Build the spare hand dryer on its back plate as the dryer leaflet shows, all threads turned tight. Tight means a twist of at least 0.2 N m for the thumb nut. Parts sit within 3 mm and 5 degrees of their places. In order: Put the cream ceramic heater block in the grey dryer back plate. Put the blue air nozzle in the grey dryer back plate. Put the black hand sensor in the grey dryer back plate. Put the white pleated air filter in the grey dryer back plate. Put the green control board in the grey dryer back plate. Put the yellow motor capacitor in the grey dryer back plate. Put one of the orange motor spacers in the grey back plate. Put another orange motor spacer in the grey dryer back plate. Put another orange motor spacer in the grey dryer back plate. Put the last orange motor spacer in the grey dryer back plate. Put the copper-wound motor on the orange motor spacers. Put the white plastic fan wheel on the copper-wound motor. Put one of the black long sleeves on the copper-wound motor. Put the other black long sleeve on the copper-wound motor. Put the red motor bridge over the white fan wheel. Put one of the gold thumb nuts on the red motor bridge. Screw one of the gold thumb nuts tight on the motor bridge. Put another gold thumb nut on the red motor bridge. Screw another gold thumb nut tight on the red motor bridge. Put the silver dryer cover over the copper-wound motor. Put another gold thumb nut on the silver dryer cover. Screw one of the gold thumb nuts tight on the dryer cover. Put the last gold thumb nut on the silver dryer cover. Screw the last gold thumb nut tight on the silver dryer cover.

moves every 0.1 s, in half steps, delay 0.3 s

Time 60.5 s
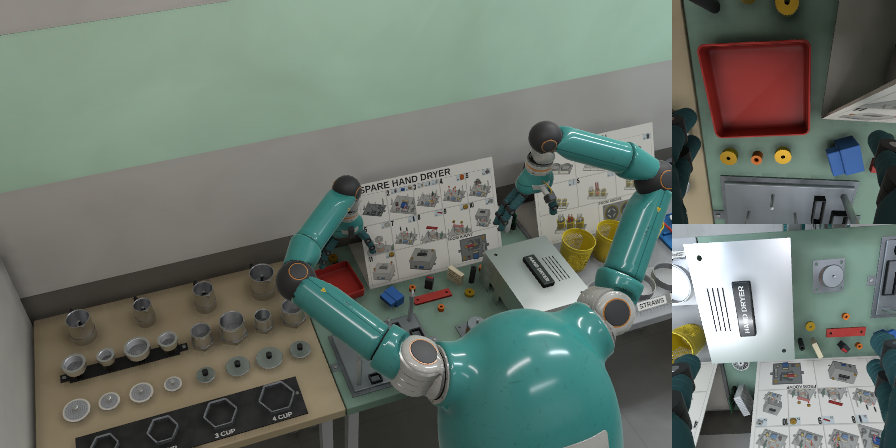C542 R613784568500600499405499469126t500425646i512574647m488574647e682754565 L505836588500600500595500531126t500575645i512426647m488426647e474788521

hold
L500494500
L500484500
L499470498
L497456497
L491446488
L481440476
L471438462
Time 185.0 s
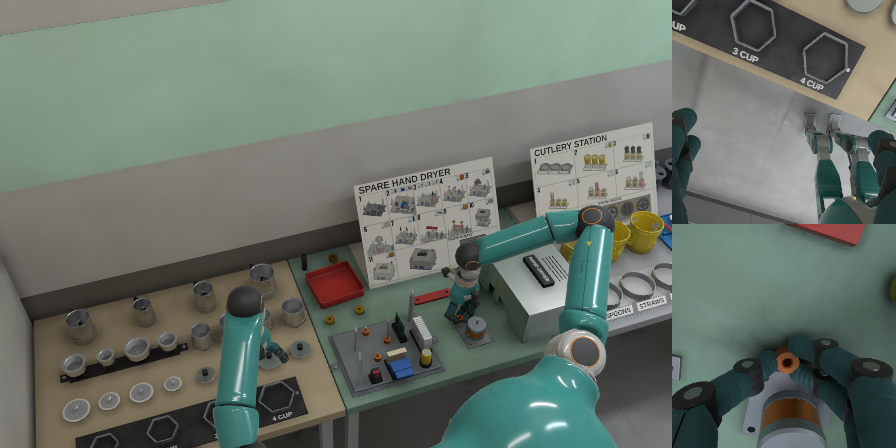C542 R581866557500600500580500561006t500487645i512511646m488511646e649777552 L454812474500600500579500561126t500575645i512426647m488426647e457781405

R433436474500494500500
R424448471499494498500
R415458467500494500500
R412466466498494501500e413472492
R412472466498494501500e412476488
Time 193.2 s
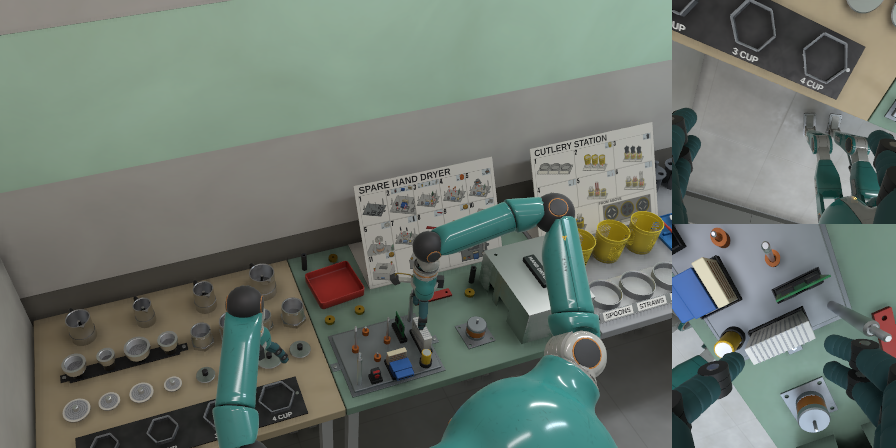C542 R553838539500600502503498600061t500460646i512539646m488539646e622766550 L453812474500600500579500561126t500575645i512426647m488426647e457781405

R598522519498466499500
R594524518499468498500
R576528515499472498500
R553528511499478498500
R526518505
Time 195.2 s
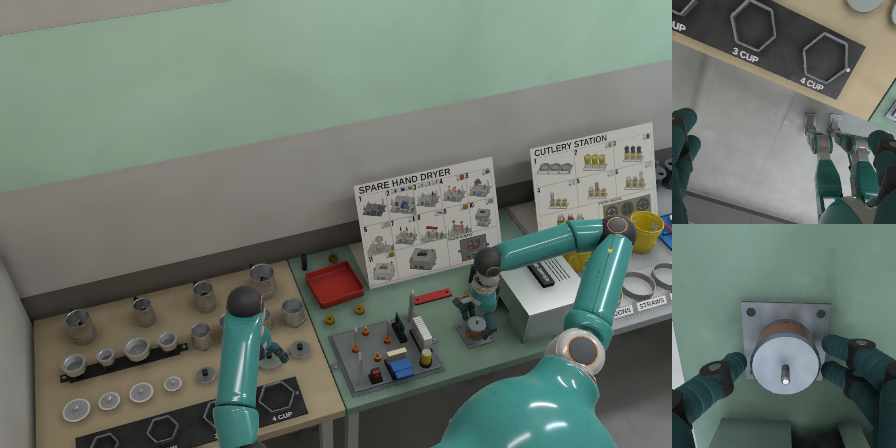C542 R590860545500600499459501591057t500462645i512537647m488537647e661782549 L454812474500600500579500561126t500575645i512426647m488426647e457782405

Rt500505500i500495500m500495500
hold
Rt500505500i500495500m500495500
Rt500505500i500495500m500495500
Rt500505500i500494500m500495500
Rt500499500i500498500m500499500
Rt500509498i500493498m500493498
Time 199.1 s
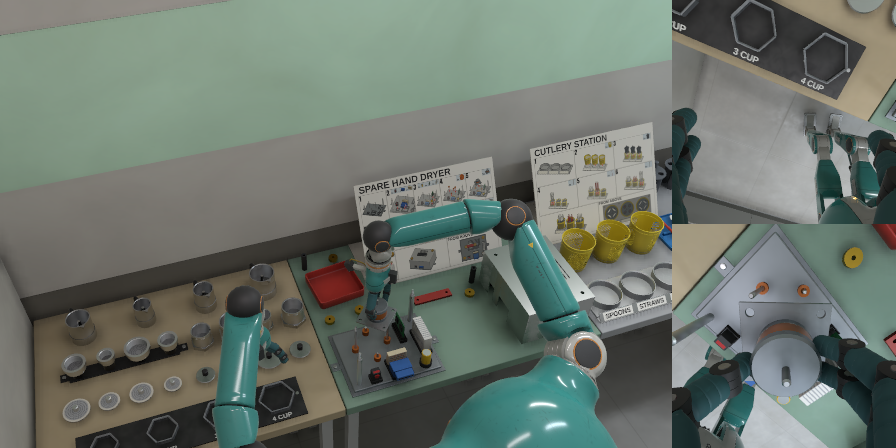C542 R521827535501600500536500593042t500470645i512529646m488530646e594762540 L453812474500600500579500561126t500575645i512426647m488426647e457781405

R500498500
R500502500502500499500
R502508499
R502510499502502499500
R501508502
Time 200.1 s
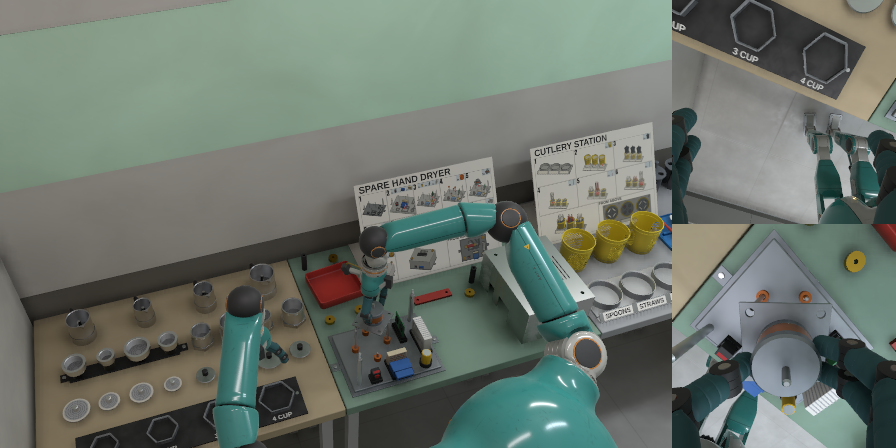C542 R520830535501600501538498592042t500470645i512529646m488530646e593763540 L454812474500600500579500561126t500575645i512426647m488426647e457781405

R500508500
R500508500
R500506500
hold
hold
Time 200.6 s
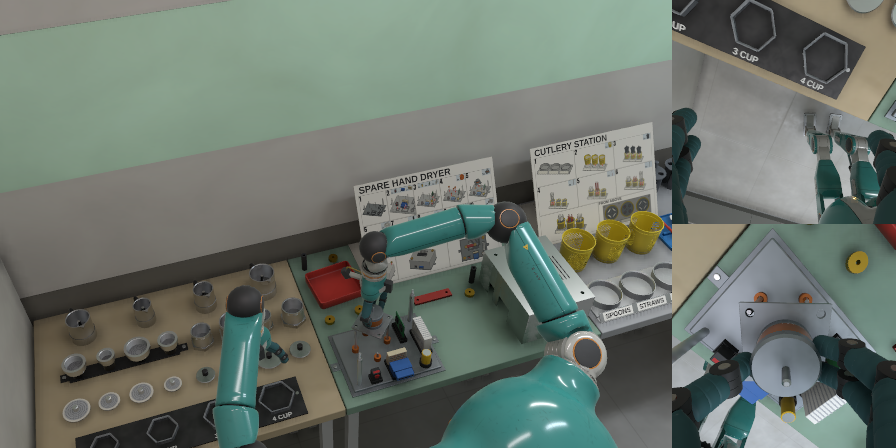C542 R520834535500600502538498592042t500470645i512529646m488530646e593764541 L454812474500600500579500561126t500575645i512426647m488426647e457781405

hold
R499516498499502498500
R499536498
R500546500e491514505
R500544500e491514505
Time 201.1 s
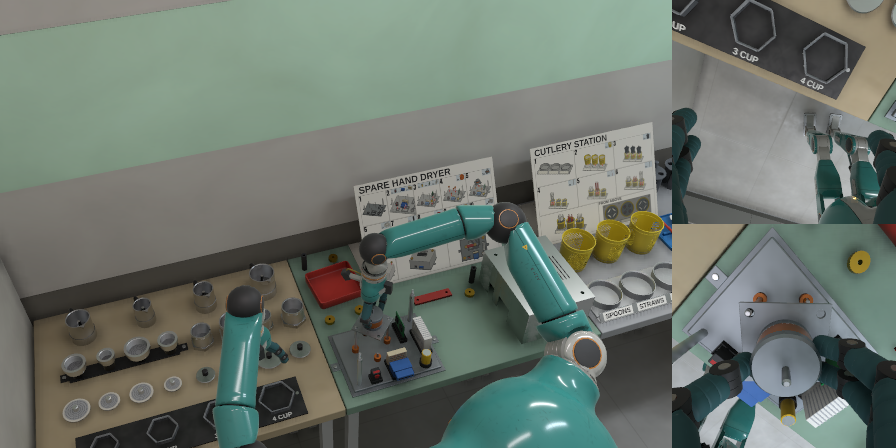C542 R519835535500600502539498592042t500470645i512529646m488530646e593764541 L454812474500600500579500561126t500575645i512426647m488426647e457781405

R502544499e493516506
R500544500e493516506
R500536500
R500522500
R500516500
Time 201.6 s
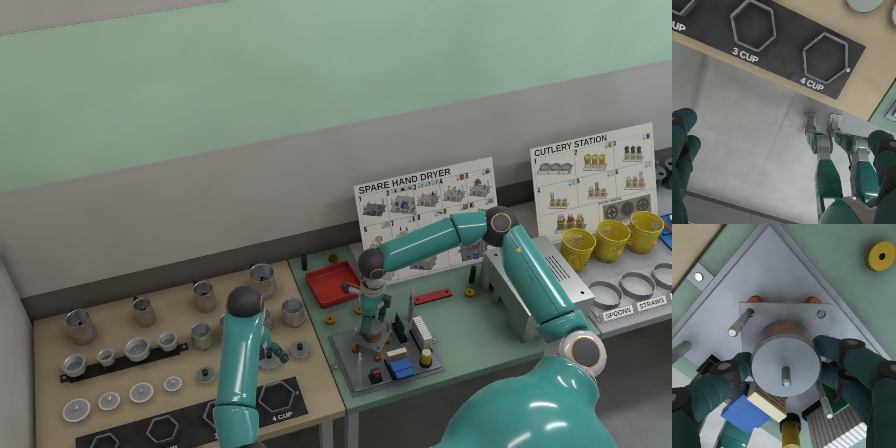C542 R520848535501600502539497592042t500470645i512529646m488530646e590769543 L454812474500600500579500561126t500575645i512426647m488426647e457781405

R500510500
R500504500
hold
hold
R500502500t500513497i500489498m500489498
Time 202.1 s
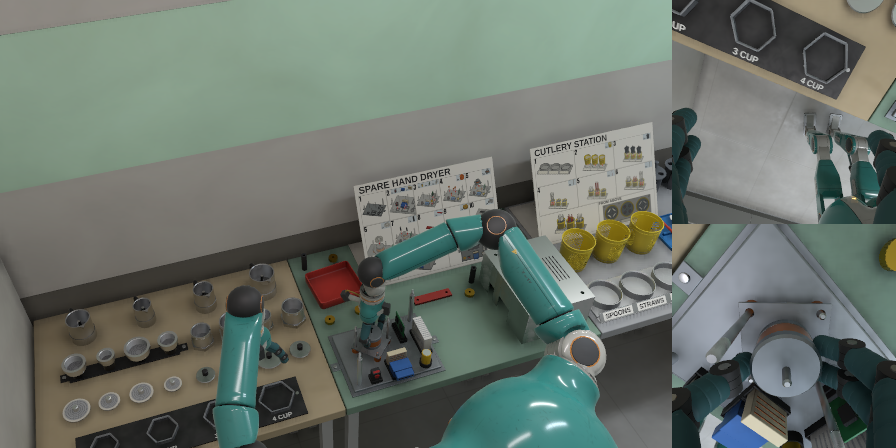C542 R520854535501600502539497592042t500470645i512529646m488530646e589772544 L454812474500600500579500561126t500575645i512426647m488426647e457781405

Rt500500501i500499500m500499500
Rt500499500i500501500m500501500
Rt500498500i500503500m500502500
Rt500497499i500503500m500503500
Rt500493500i500508500m500507500
Rt500493500m500507500
Ri500505500m500505500
Rm500502500
hold
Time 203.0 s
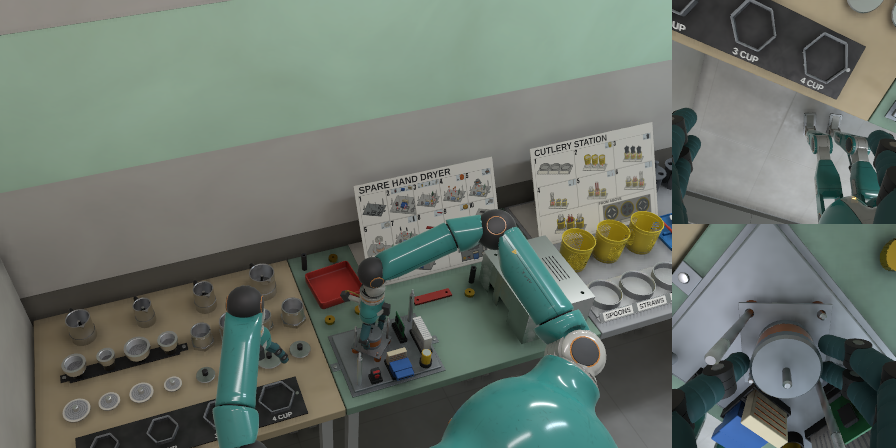C542 R520854535501600502539497592055t500463645i512536647m488536647e589772544 L454812474500600500579500561126t500575645i512426647m488426647e457781405

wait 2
R500484500
R500456500
R505428505500502500500
R512410513500506500500e527462491
R525412533500510500500e538464496
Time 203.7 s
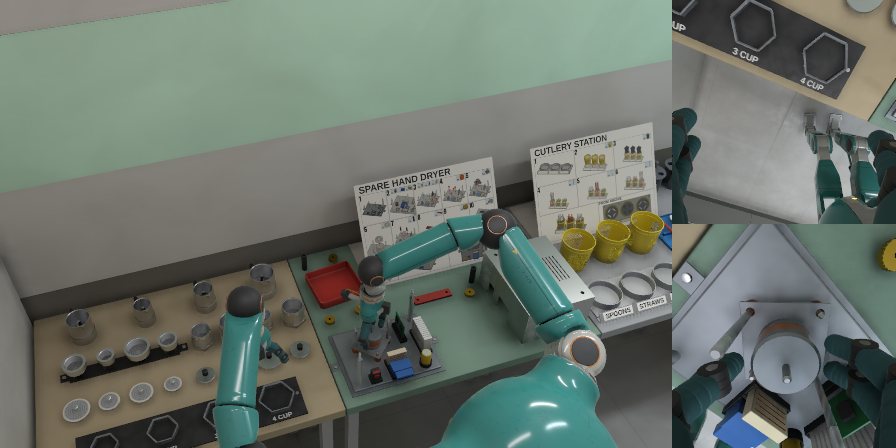C542 R519852535501600502539497592061t500460645i512539647m488539647e589772544 L453812474500600500579500561126t500575645i512426647m488426647e457781405

R542428557500516500500e552474507
R557452574498522501500e562486516
R565468582498524501500e565494520
R572480582499524498500e567500519
R575486579500522500500e567504519
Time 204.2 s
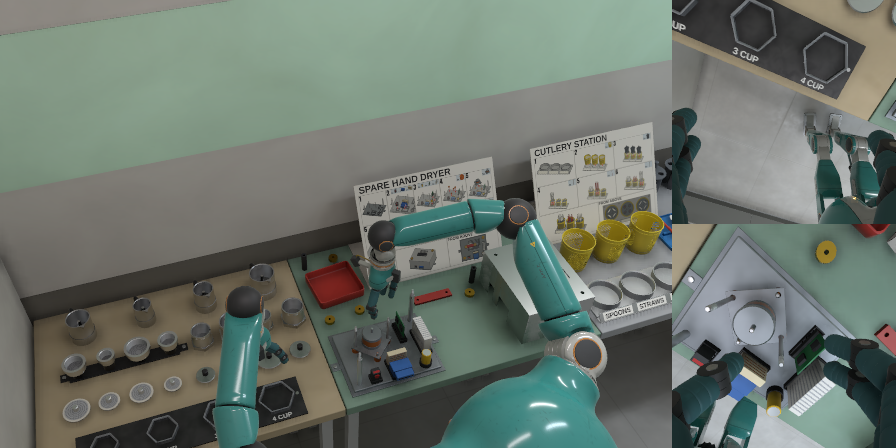C542 R525832542501600502546498589062t500460645i512539647m488539647e598763543 L453812474500600500579500561126t500575645i512426647m488426647e457781405

R576494577500520500500e569508517
R580498576500520500500e566510513
R582500573500520500500e565512512
R583502571500518500500e565514510
R585508568500514500500e562516506
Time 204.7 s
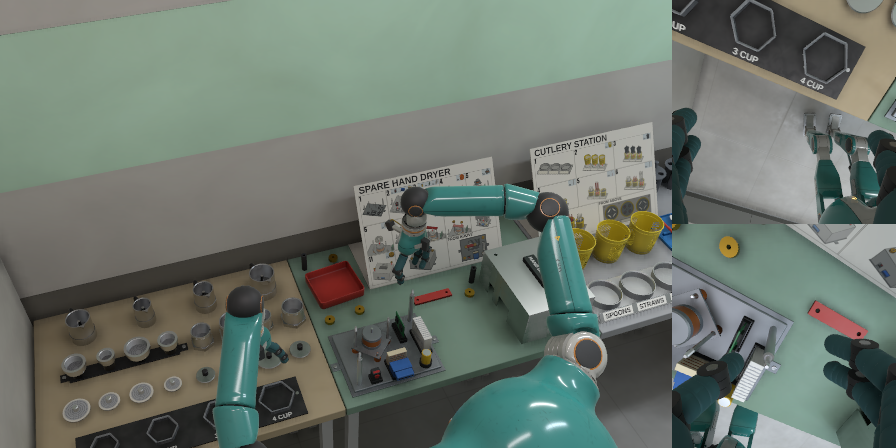C542 R547826566501600501566499575062t500460645i512539647m488539647e618763548 L454812474500600500579500561126t500575645i512426647m488426647e457781405

R587512568500512500500
R587514564500510500500
R587516562500508500500
R588522559500506500500
R590528557502504499500e549520497
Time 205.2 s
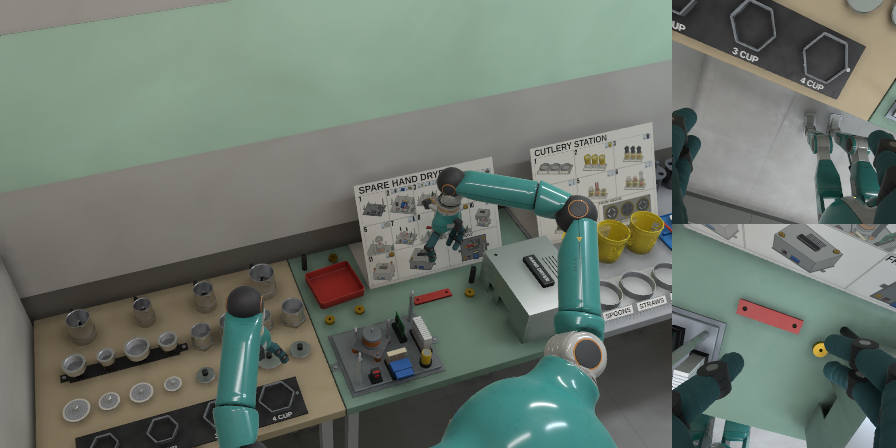C542 R571828585500600500576500565062t500460645i512539647m488539647e636768551 L454812474500600500579500561126t500575645i512426647m488426647e457782405

R587532555e544518494
R587534553500502500500e540522495
R588542551e535526499
R586546550e531524498
R583548546e523522500
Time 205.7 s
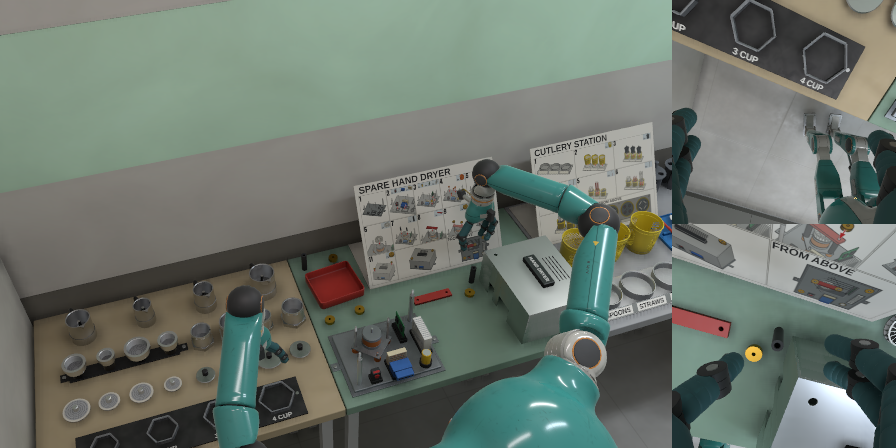C542 R596835600500600500579500562062t500460645i512539647m488539647e650774551 L454812474500600500579500561126t500575645i512426647m488426647e457781405

R580548543
R570544537
R563542533
R553536529
R547532527
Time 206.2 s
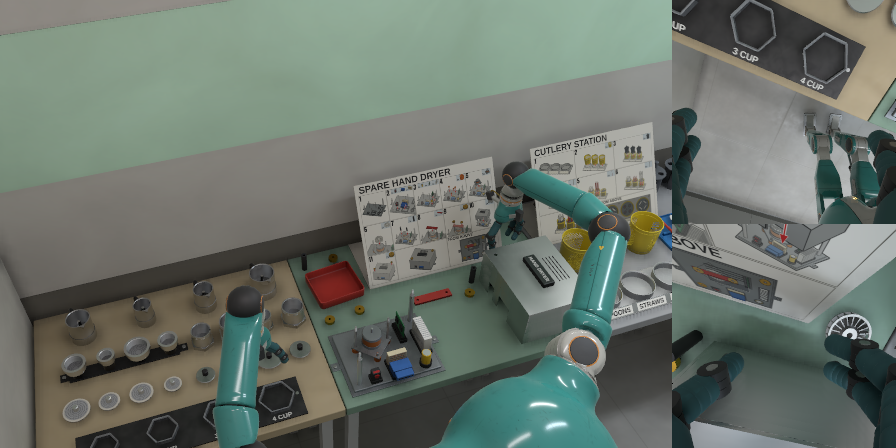C542 R617847612500600500579500561062t500460645i512539647m488539647e658781550 L454812474500600500579500561126t500575645i512426647m488426647e457781405

R537528521
R527522516
R517512508
R507504502
hold
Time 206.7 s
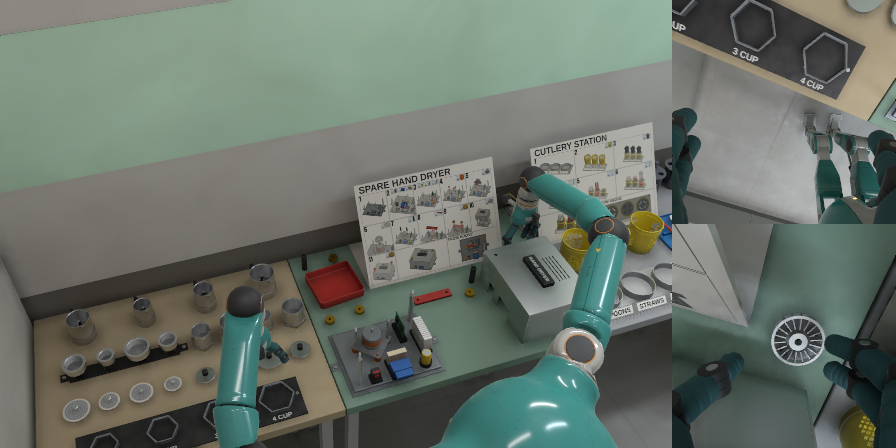C542 R633857620500600500579500561062t500460645i512539647m488539647e659786551 L454812474500600500579500561126t500575645i512426647m488426647e457781405

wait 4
R498502501
hold
hold
hold
R501512504500502500500t500503500i500498500m500498500
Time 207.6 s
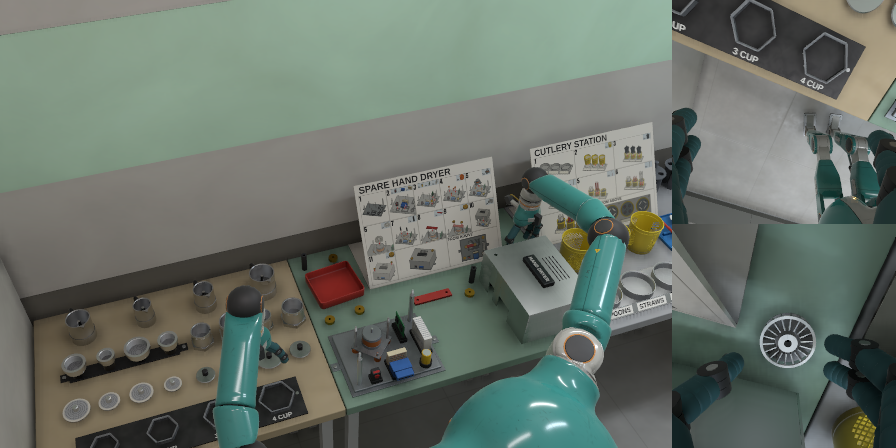C542 R634858621501600500579499561062t500460645i512539647m488539647e659787552 L454812474500600500579500561126t500575645i512426647m488426647e457781405

R502524506t500507499i500494499m500494499
R502528506t500503500i500497500m500497500
R501524502t500499500i500501500m500500501
R500520500i500502501m500502501
R500514500i500501500m500501500
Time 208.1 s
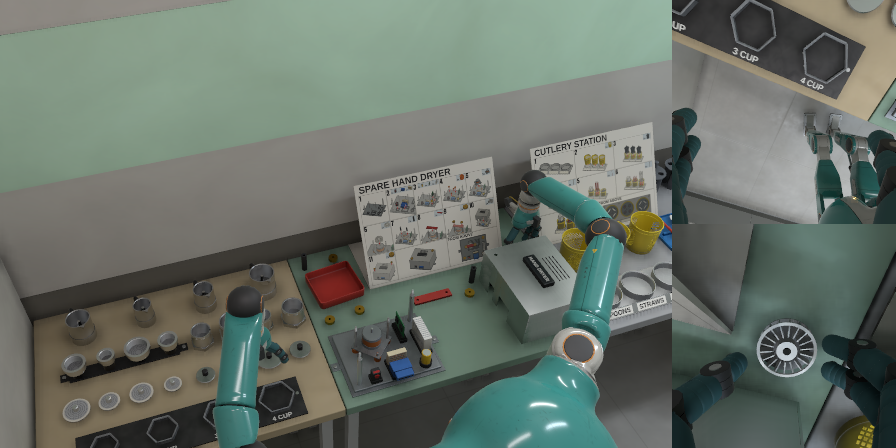C542 R634862621501600500580499561054t500464645i512536646m488536646e658788552 L454812474500600500579500561126t500575645i512426647m488426647e457781405

R500508500
hold
hold
Rt500504501i500496500m500496500
Rt500505500i500495500m500495500
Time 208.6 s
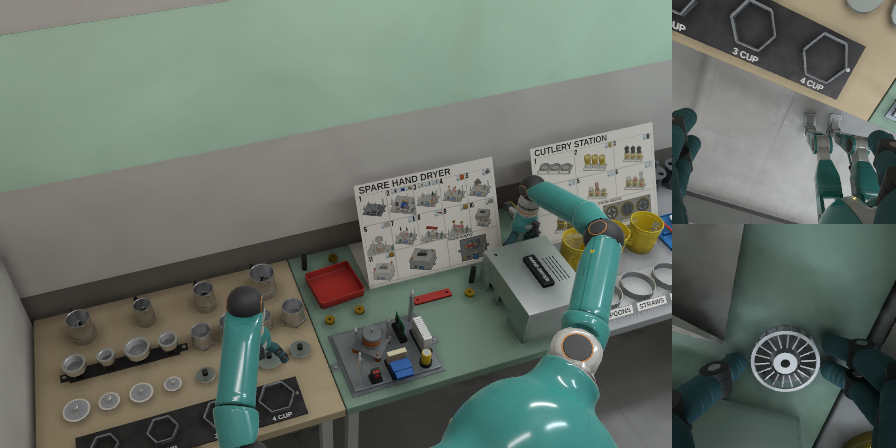C542 R634866622501600500580499561057t500462645i512537647m488537647e657789553 L454812474500600500579500561126t500575645i512426647m488426647e457781405

Rt500505500i500495500m500495500
Rt500505500i500495500m500495500
Rt500505500i500495500m500495500
Rt500499500i500495500m500499500
Rt500503499i500498499m500497499
Rt500509498i500495499m500494499
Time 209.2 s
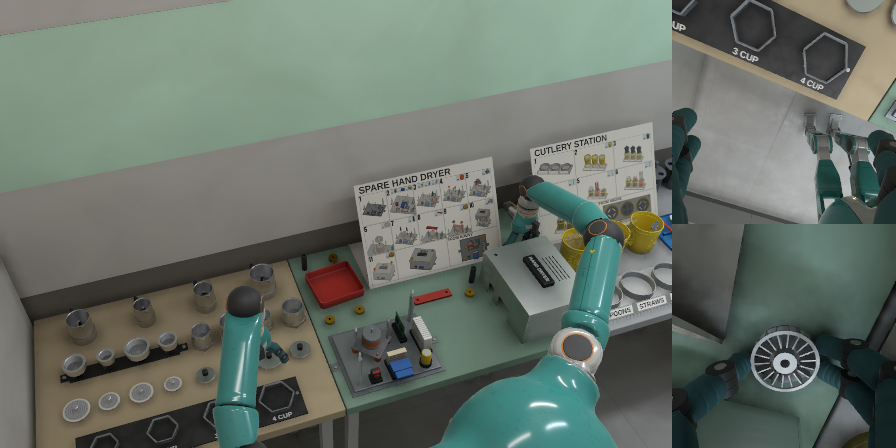C542 R634866622501600500580499561046t500468645i512531647m488532647e657789553 L454812474500600500579500561126t500575645i512426647m488426647e457781405

Rt500515497i500492498m500491498
Rt500514497i500491498m500490498
Rt500514497i500490498m500489498
Ri500489498
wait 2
R498468499498498501500e497486497
R497434497498496501500e500474492
R492410492500492500500
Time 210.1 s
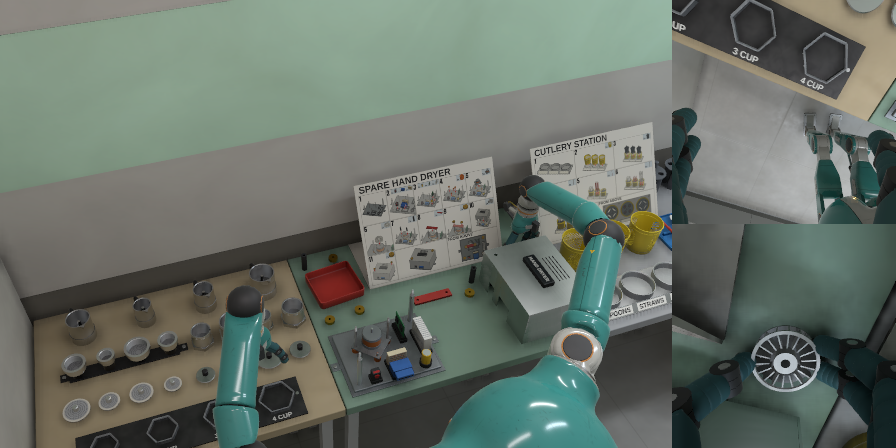C542 R634866622501600500580499561043t500470645i512530647m488531647e657789553 L454812474500600500579500561126t500575645i512426647m488426647e457781405

R484402488499490498500
R471400477499490498500
R458408468500490500500
R445424457500490500500
R432442446499492498500
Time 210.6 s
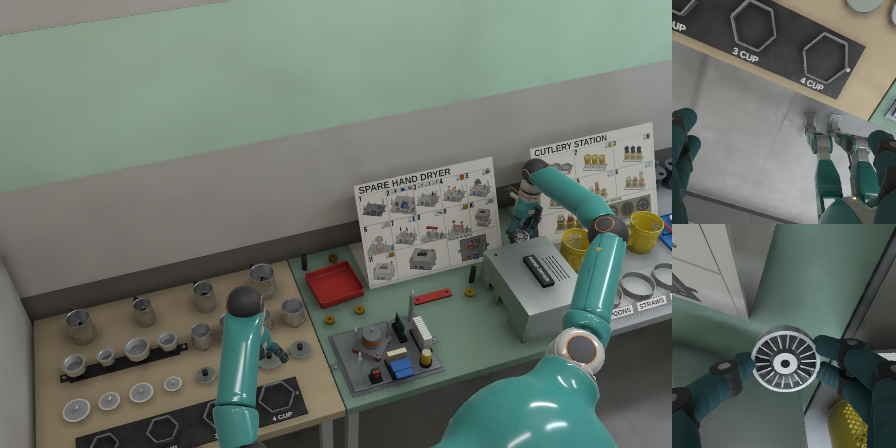C542 R632848620500600500576500565043t500470645i512530647m488531647e658783551 L454812474500600500579500561126t500575645i512426647m488426647e457781405

R421462438499492498500e496480493
R418480435500490500500e493480496
R416494435498490501500e487486499
R414500434498490501500e480486503
R412502433498490501500e474486505
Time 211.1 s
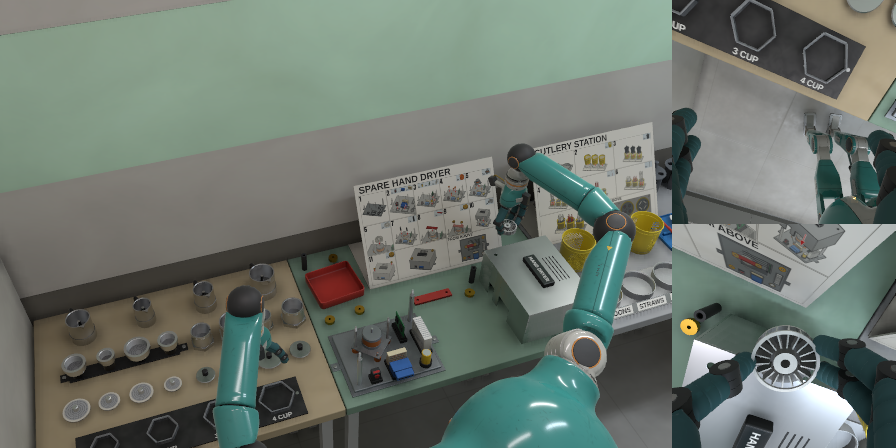C542 R615829607501600500570499571043t500470645i512530647m488531647e659777548 L454812474500600500579500561126t500575645i512426647m488426647e457781405

R414502434498490501500e468482504
R416504433498490501500e460482506
R416502433501490502500e458480505
R414502434501490502500e452480505
R414502434498490501500e443480505
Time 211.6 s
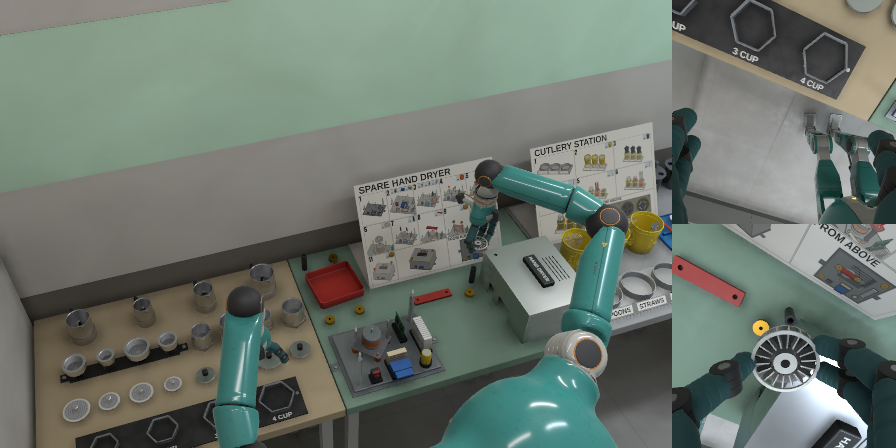C542 R591829589501600500563500578043t500470645i512529647m488531647e653773549 L454812474500600500579500561126t500575645i512426647m488426647e457781405

R414502434498490501500e439480504
R414502434500492500500e436480501
R416502433501492502500e431482498
R416504433499490502500e428484494
R414502434498490501500e423486492
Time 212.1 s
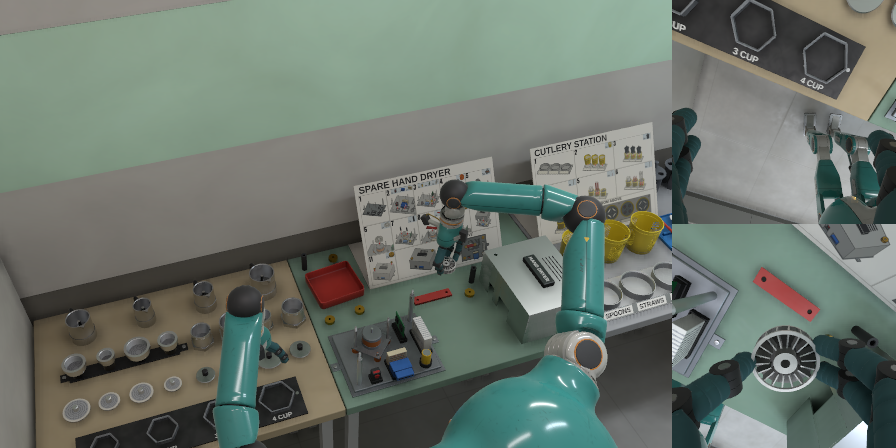C542 R570829573501600500556500583043t500470645i512529647m488531647e638767550 L454812474500600500579500561126t500575645i512426647m488426647e457781405

R414502434500490500500e418488487
R416506433500490500500e421492484
R414510434499490502500e416498481
R416516435499490502500e417500477
R421524436500490500500
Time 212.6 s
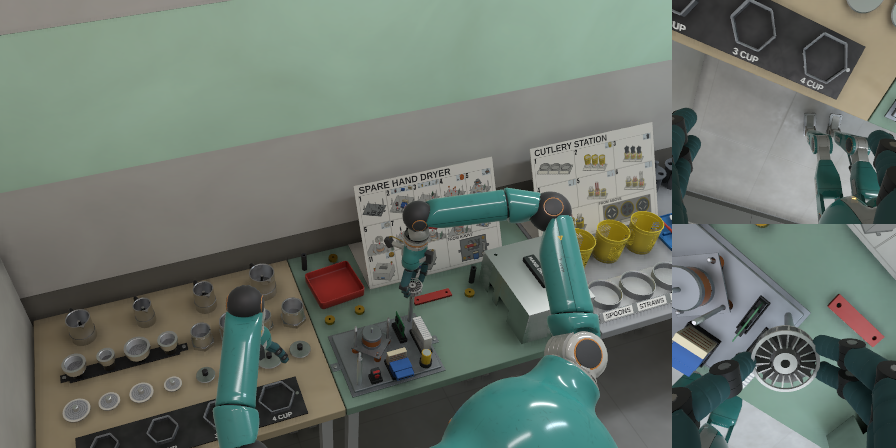C542 R543830553501600500548500588043t500470645i512529647m488531647e617763548 L454812474500600500579500561126t500575645i512426647m488426647e457781405

R440534454501492502500
R461542471501494502500
R482530486
hold
hold
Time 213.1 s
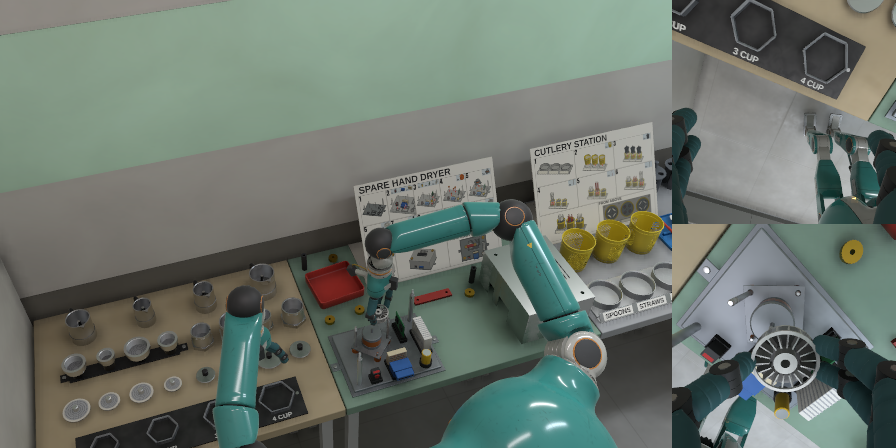C542 R522836536500600500539500592043t500470645i512529647m488531647e595764542 L453812474500600500579500561126t500575645i512426647m488426647e457781405

hold
hold
hold
R501504502
R501510502
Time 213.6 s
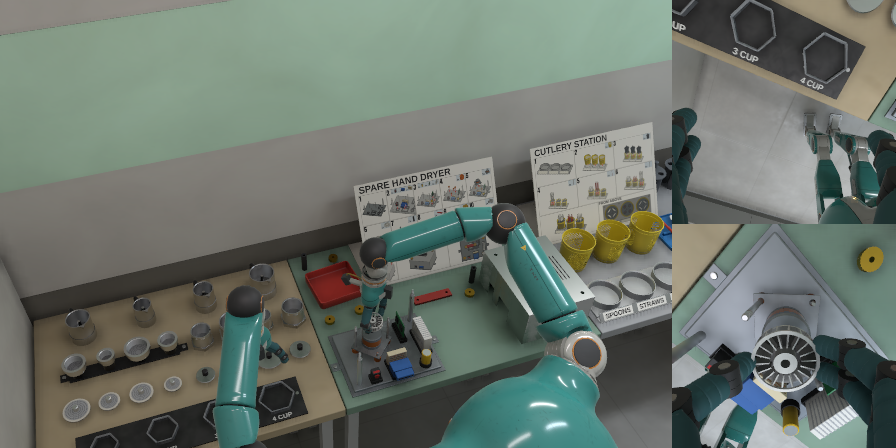C542 R520839534500600500538500592043t500470645i512529647m488531647e592766542 L454812474500600500579500561126t500575645i512426647m488426647e457781405

R500512500
R500512500
R500512500
R500512500
R500510500
R500510500
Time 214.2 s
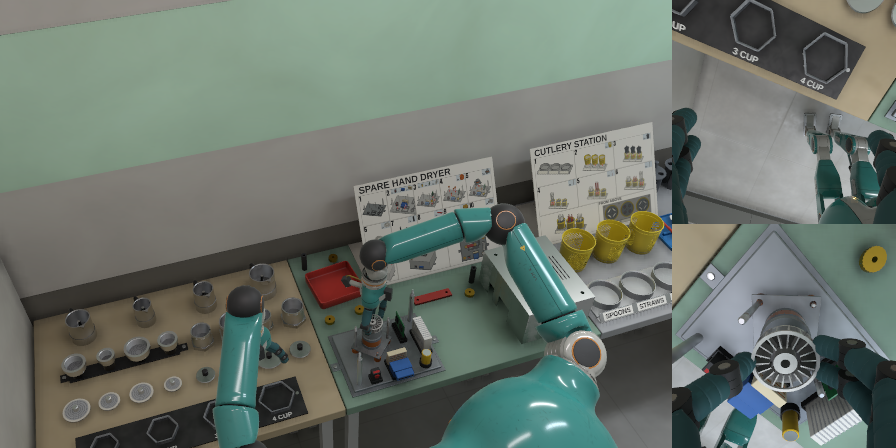C542 R520842535500600500538500592043t500470645i512529647m488531647e592767543 L454812474500600500579500561126t500575645i512426647m488426647e457781405

R500510500
R501512502
R501512502
R500512500
R500512500
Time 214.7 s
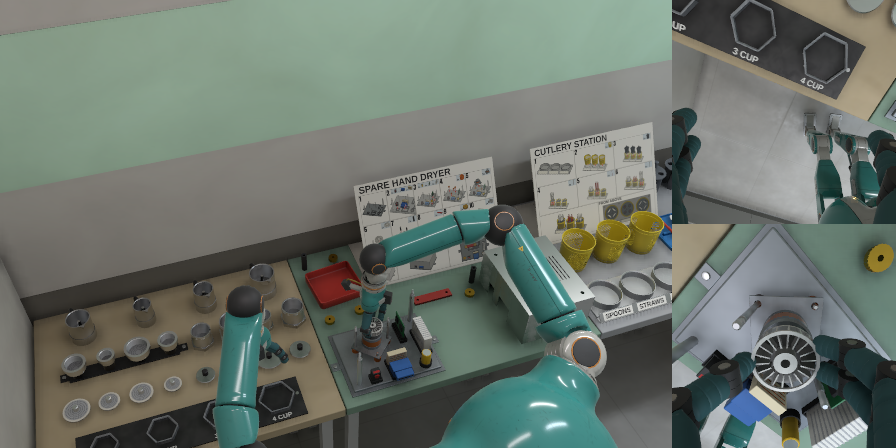C542 R520845535500600500538500592043t500470645i512529647m488531647e592768543 L454812474500600500579500561126t500575645i512426647m488426647e457781405

R500510500
R500510500
hold
R500502500
hold
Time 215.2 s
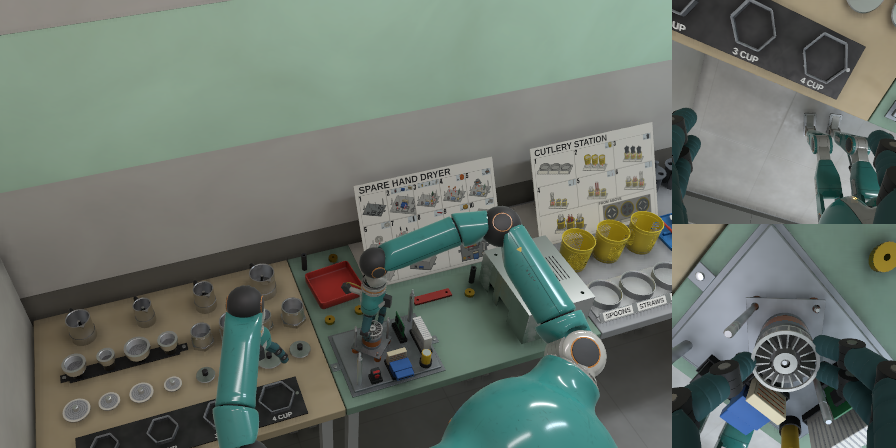C542 R520848535500600500538500592043t500470645i512529647m488531647e591770544 L454812474500600500579500561126t500575645i512426647m488426647e457781405

hold
Rt500507498i500495499m500494499
Rt500499500i500499500m500499500
Rt500498500i500502500m500502500
Rt500498500i500503500m500503500
Rt500498500i500503500m500503500
hold
Ri500502500m500501500
Rt500499500i500501500
R500482500
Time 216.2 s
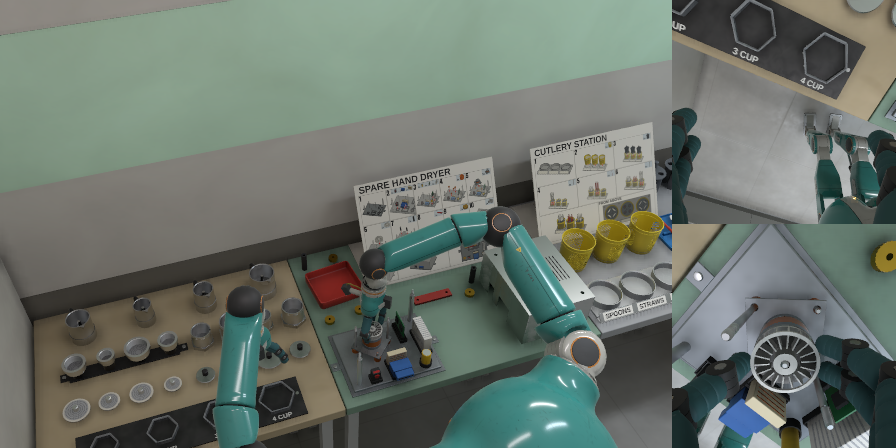C542 R520849535500600500538500592048t500467645i512532647m488533647e591770544 L454812474500600500579500561126t500575645i512426647m488426647e457781405

R500454500e512476491
R511430510501496502500e523468492
R528416521500492500500e541468499
R550426538500490500500e556476510
R568452554500490500500e574486520
R582482565499490498500e581500526
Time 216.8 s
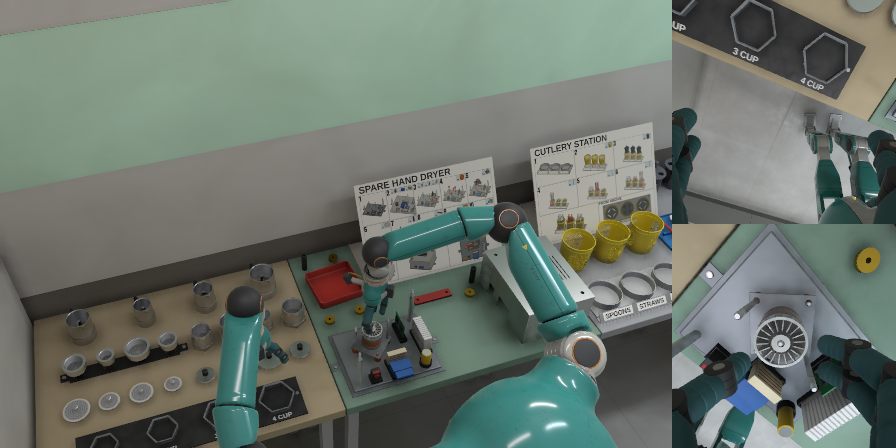C542 R520840536499600500537500593051t500465645i512534647m488534647e594766543 L453812474500600500579500561126t500575645i512426647m488426647e457781405

R587500568499490498500e584510527
R584516567500490500500e583516523
R584522567500490500500
R584524567499490498500
R584524565501490498500
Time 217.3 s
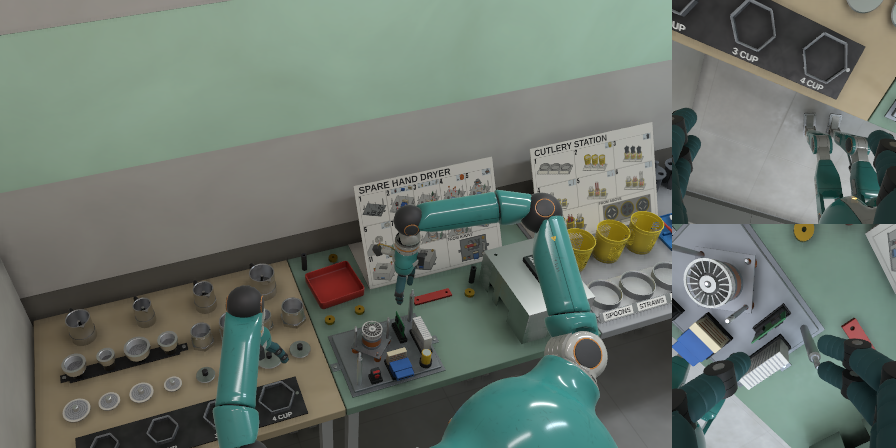C542 R542829552499600500527501596051t500465645i512534647m488534647e614763548 L454812474500600500579500561126t500575645i512426647m488426647e457781405

R584526565502490499500
R582526565500490500500e569524502
R582524567500490500500e562520498
R582524567500490500500e557524497
R584530565499490498500e553526496
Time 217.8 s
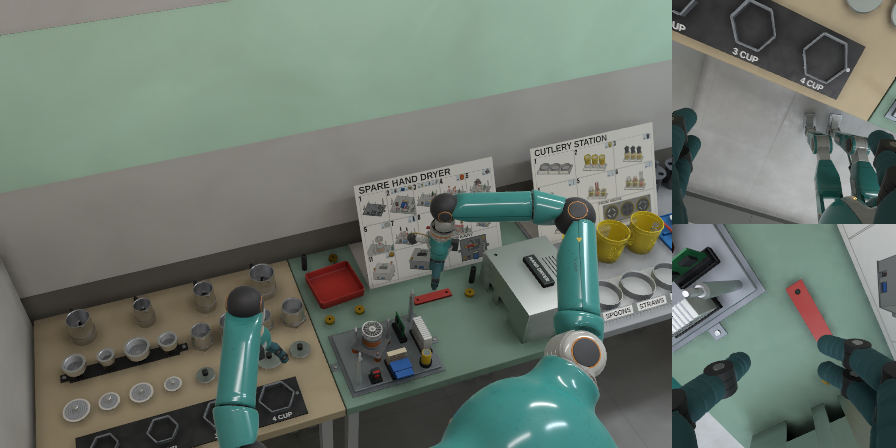C542 R565836570499600500518501598051t500465645i512534647m488534647e636771552 L454812474500600500579500561126t500575645i512426647m488426647e457781405

R584532565501490498500e547526496
R573532557502490499500e540524495
R556534545500492500500e526518497
R534528528
R516514512
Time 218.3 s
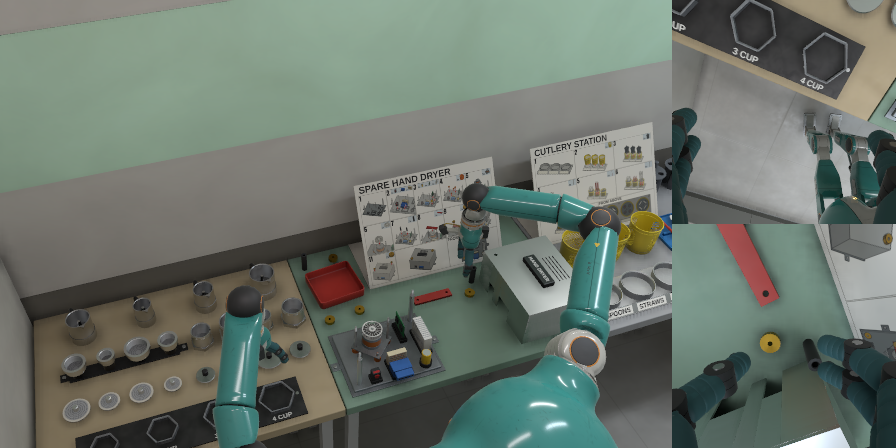C542 R588844588500600500508500600051t500465645i512534647m488534647e652777551 L454812474500600500579500561126t500575645i512426647m488426647e457781405

R503502503502500499500
hold
hold
R498516499500498500500t500508500i500492500m500492500
R496532499500496500500t500512500i500488500m500488500
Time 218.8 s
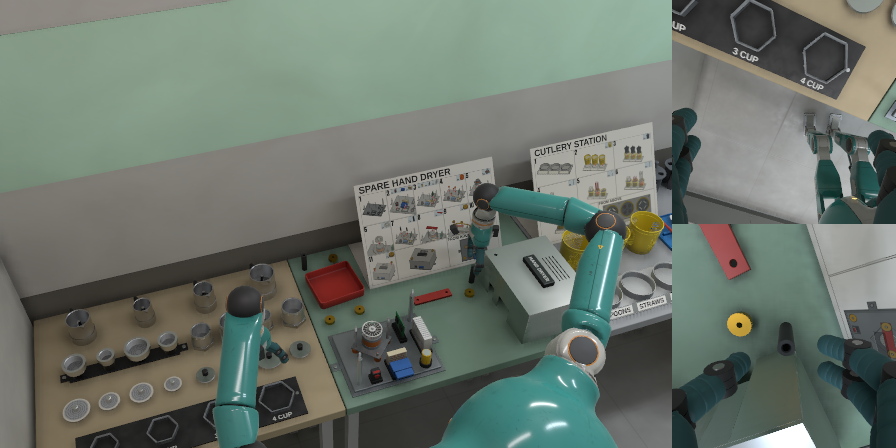C542 R595849593500600500505500600051t500465645i512534647m488534647e656780551 L454812474500600500579500561126t500575645i512426647m488426647e457781405

R498532499t500512500i500488500m500488500
R498522499t500505500i500496500m500496500
R500512500t500504499i500497499m500497499
Rt500503500i500497500m500497500
Rt500504500i500495500m500495500
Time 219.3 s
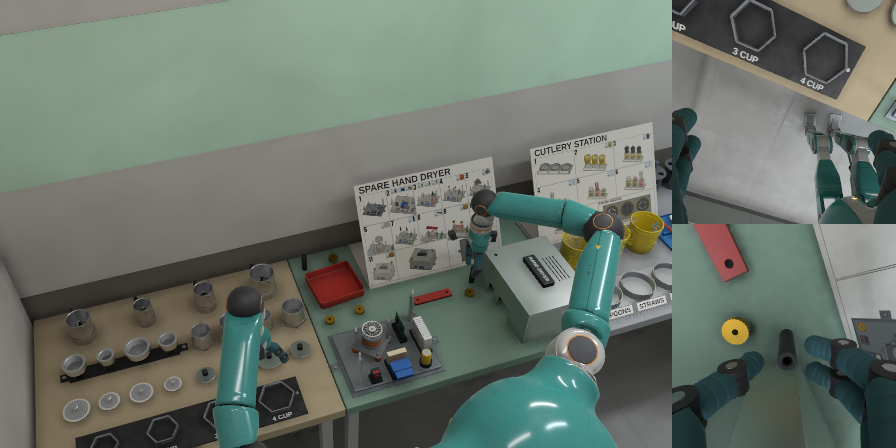C542 R594854593500600500503500600031t500476645i512524647m488524647e655782552 L454812474500600500579500561126t500575645i512426647m488426647e457781405

hold
Rt500503499
Rt500502500i500497500m500497500
Rt500504500i500495500m500495500
Rt500503501
